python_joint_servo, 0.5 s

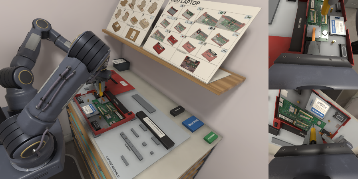R joints -14 42 33 92 -39 71 -153, 423 23 139, 0 0 -100, -57 82 0, 16. L joints 41 45 42 106 -5 41 -93, 449 113 49, 0 -71 -70, -100 -1 0, 0. Torso joints 458. Base. Camera 134 -632 620, 53 64 -55, 81 -58 10
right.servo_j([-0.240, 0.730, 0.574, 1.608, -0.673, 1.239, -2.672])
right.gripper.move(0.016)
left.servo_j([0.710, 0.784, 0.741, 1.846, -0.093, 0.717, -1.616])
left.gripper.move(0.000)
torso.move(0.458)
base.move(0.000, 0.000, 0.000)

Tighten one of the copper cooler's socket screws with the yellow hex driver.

right.servo_j([-0.393, 0.690, 0.346, 1.601, -0.535, 1.176, -1.702])
right.gripper.move(0.000)
left.servo_j([0.706, 0.789, 0.736, 1.846, -0.096, 0.710, -1.614])
